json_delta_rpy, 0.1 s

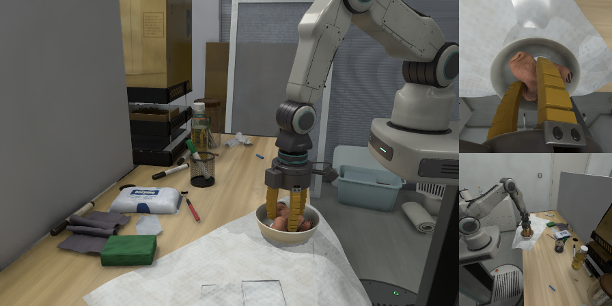R 402 224 39, 0 0 -100, 23 -97 0, 47. Camera 462 888 425, 11 -94 -32, -99 -12 2

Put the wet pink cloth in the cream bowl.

{"arm": {"position": {"x": 0.1, "y": 0.8, "z": 5.6}, "grip": 0.45}}
